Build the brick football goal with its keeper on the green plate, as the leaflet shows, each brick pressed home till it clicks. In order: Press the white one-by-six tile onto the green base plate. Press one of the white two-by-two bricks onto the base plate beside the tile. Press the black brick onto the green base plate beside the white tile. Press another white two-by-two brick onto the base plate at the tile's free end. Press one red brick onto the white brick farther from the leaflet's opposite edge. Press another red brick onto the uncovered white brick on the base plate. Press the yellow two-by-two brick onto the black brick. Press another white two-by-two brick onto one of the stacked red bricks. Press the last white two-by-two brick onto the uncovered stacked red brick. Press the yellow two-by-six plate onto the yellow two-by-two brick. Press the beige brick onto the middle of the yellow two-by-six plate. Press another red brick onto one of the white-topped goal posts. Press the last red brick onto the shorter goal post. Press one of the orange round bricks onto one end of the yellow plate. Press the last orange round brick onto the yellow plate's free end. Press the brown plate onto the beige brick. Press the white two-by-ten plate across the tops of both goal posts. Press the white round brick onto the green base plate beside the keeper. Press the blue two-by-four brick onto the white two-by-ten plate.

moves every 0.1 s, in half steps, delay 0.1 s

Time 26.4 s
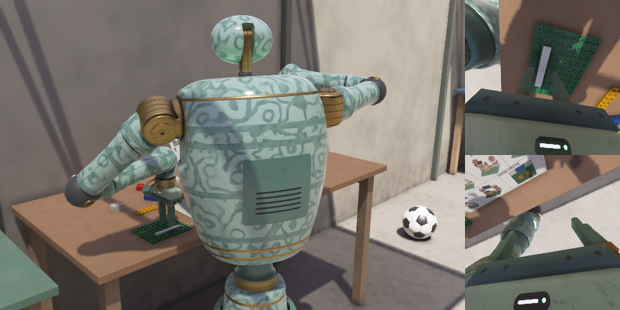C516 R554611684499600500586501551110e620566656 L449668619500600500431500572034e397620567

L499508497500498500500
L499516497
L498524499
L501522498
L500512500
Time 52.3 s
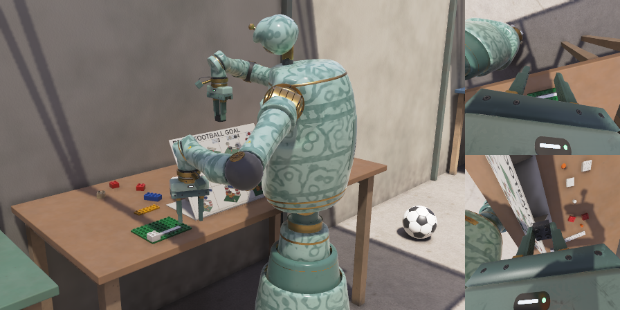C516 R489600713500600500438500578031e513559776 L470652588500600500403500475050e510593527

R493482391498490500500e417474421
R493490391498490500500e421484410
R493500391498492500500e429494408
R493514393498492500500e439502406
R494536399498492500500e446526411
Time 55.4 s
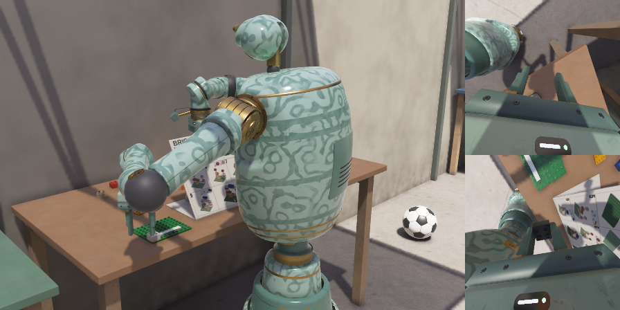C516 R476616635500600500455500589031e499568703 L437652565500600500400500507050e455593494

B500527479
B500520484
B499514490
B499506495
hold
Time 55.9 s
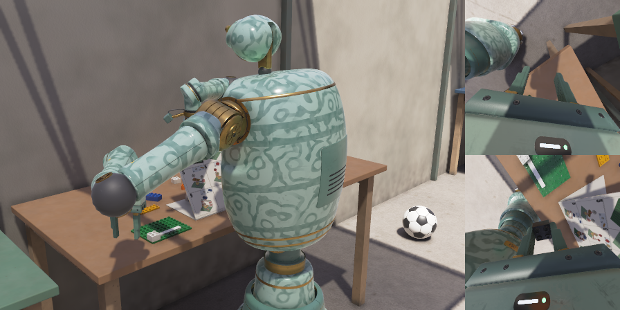C516 R472616628500600500462500592031e501568694 L428652561500600500401500515050e441593489

hold
hold
hold
R493512497500498500500
R484524498500494500500
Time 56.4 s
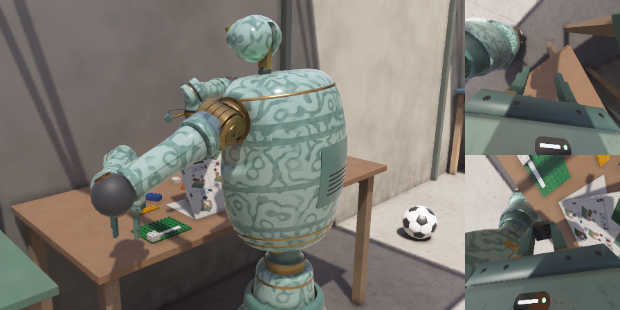C516 R472616628500600500462500592031e501569694 L428652561500600500401500515050e441593489

R470534499500488500500
R459542496500484500500
R448550494499482503500
R442556493499480503500e488566467
R441562494501478502500
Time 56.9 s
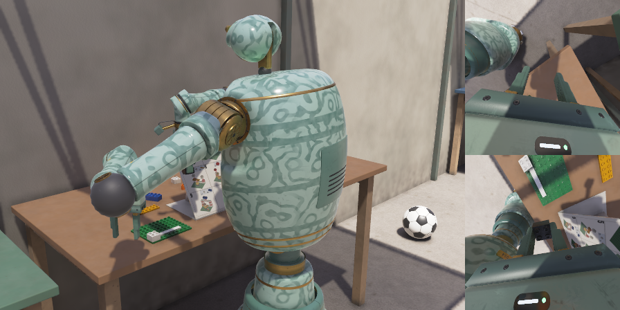C516 R463626627500600500451500587031e498579690 L428652561500600500401500515050e441593489

R439566493501478502500
R442570493499480503500
R448576494499482503500
R453584495499484503500
R461588495499486503500
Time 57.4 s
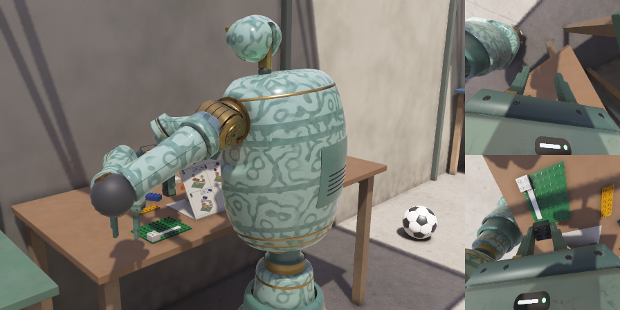C516 R447645626501600500435501576031e496596678 L428652561500600500401500515050e441593489

R473582496499490503500
R484570498499494503500
R492552498e511534478
R496536501
R499522498
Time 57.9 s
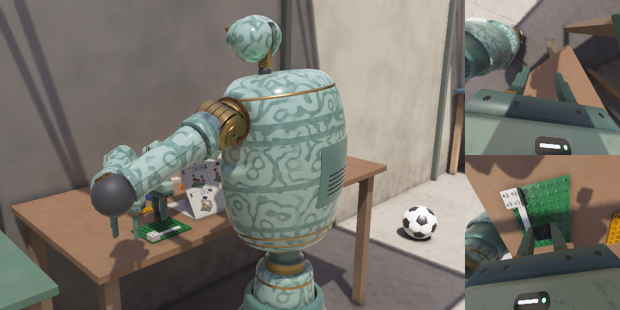C516 R440667625501600500429501570031e498609668 L428652561500600500401500515050e441593489

R502514499
hold
R500502500
R500500500
hold
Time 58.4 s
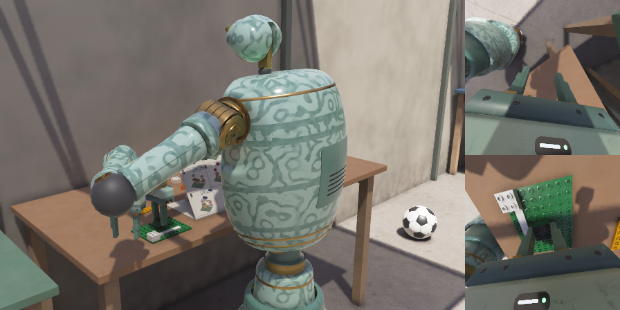C516 R440670625500600500429500570031e499610667 L428652561500600500401500515050e441593489

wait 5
R498494504
R494492509
R492496513500502500500
R492500513501504502500
R492500510
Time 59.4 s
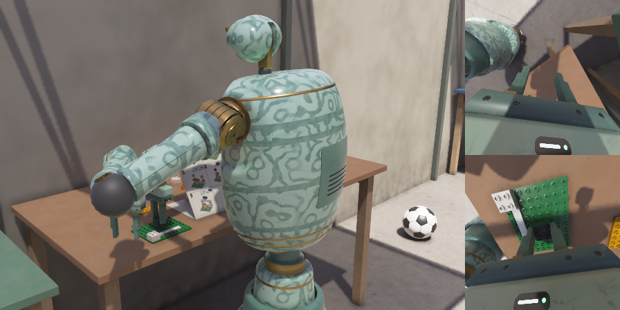C516 R439669627500600500430500571031e499609668 L428652561500600500401500515050e441593489

R496500505500502500500
R498500501
R500500500
hold
hold
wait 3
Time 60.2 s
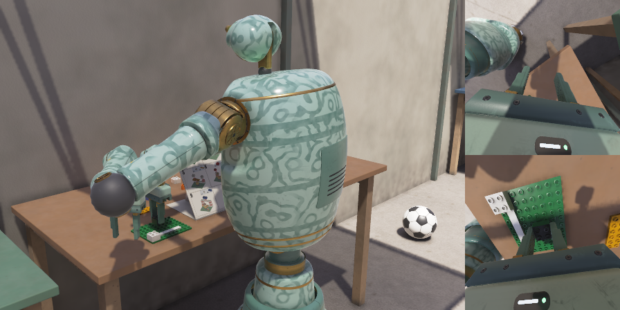C516 R438669628500600500431500572031e498609668 L428652561500600500401500515050e441593489

R501510502
R499518503500498500500
R500516500
R500510500
R500512500
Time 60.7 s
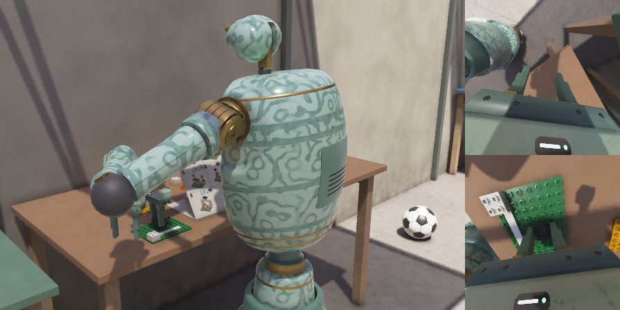C516 R438673629500600500430500571031e499611667 L428652561500600500401500515050e441593489

R500514500
R503514501
hold
hold
hold
R501504502 L488500511
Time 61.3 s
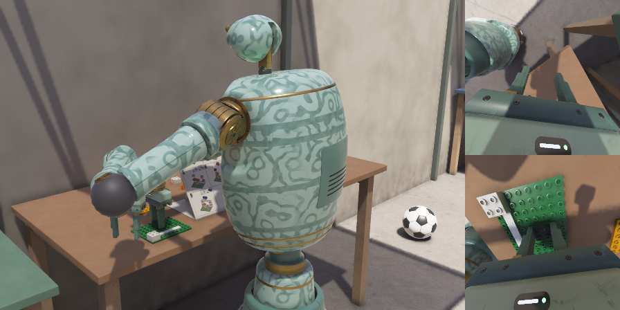C516 R438674629500600500430499571031e499611666 L428652561500600500401500515050e441593489

R501498502500500500520 L475500524500498500500
L463500537500496500500
R502494499 L452498547500494500500
R502480499 L441498559500492500500
R501464502 L431500566501492502500
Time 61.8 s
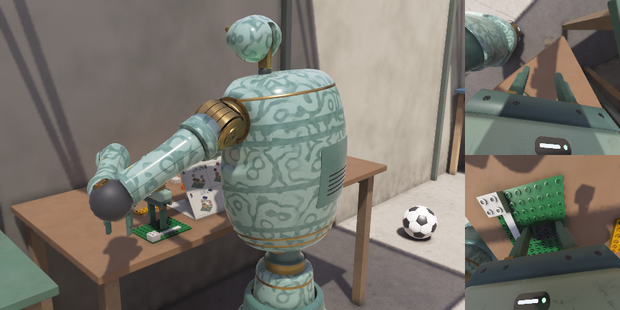C516 R438673629500600501430499571051e499611667 L420652569501600500401501512050e437600498

R506446506 L427502571501492502500
R516430509 L427504571501492502500
R534420518 L429506570499492503500e480524591
R552416530 L429510570499492503500
R566422540501500497500 L429516570501492502500
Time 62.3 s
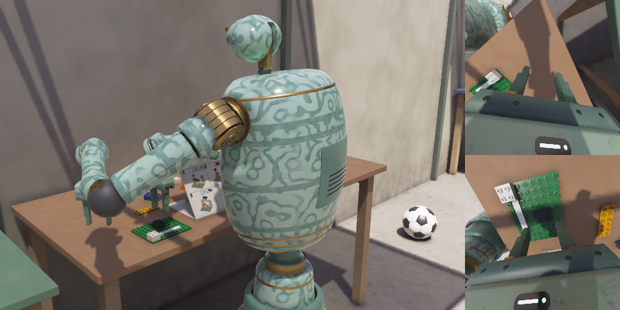C516 R442657631499600500430499572051e499605675 L400654588501600500400501505050e429607521

R572430545 L431524566501494502500
R574436549 L444534553501494502500
R576440555 L461538539
R578446558 L477534520501498504500
R578450561e564462566 L488526508
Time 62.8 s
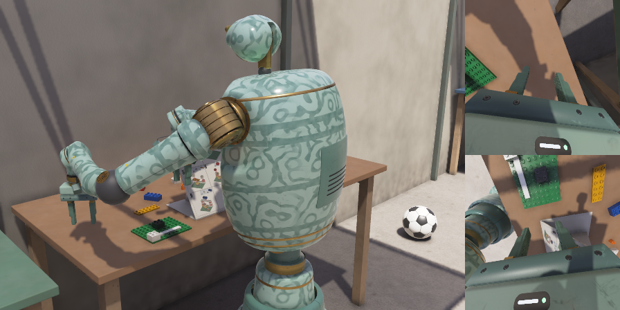C516 R463637645499600501430499572051e512590700 L384662604502600500400502499050e427609547

R577452564e570466561 L497514502
R575454568e577460557 L500504500
R573456569e586462553
R573458572e592464544
R569460577e601470538
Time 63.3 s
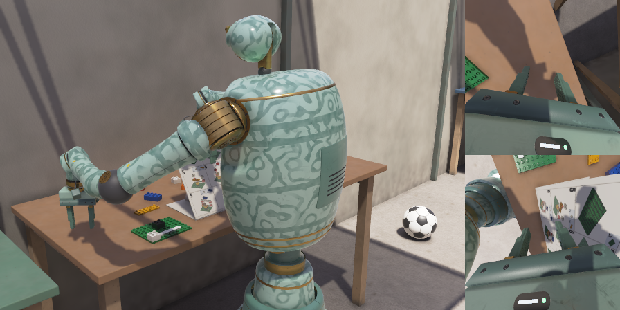C516 R481625661499600500430499572051e530582713 L383665605500600500400500499050e427610547

R567462580
R563464583
R562464584 L502500499
R558466586
R556468590
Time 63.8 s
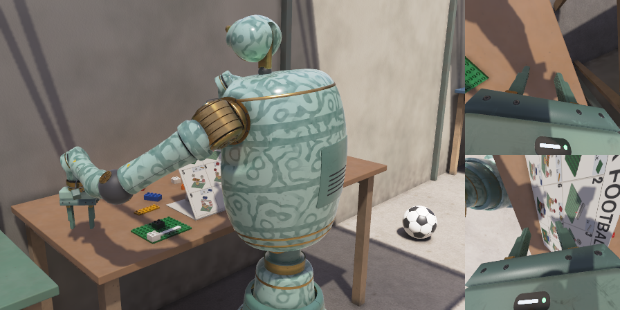C516 R499615683499600500430500572051e559574720 L383665605500600500400500499050e428610547

R551470593
R550472594
R546474597
R542474597
R538476600
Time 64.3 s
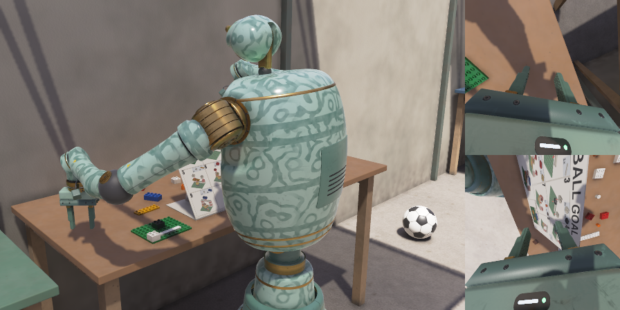C516 R514606711500600500430500572051e585569717 L383665605500600500400500499050e428610547

R535478602
R532482604
R531484602
R525490590
R517496575
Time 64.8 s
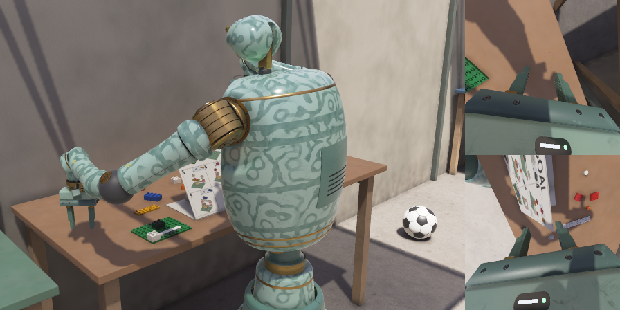C516 R522601736500600499430501572051e588568715 L383665605500600500400500499050e428610547

R512502553
R507504532
R503504515
hold
hold
